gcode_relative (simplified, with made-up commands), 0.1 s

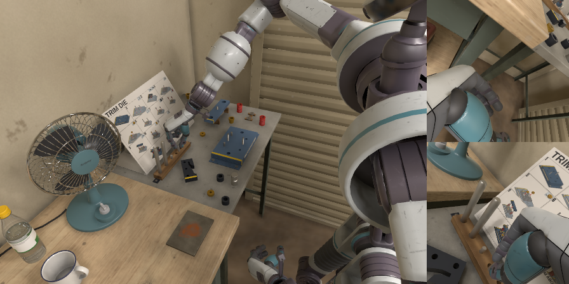R 677 -259 932, 3 2 -100, 90 44 4, 0, tips 21 45 153, 25 70 156, 9 54 84. L 221 25 778, -20 -90 -39, -87 -2 49, 40, tips 21 -27 153, 30 -88 155, 6 -88 154. Base. Camera 211 596 1695, 26 -74 -62, -95 -31 -4

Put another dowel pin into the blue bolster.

T1 G91 G1 X-20.3 Y-7.0 Z4.8 A0.1 B-0.1 C-2.5 S0.0
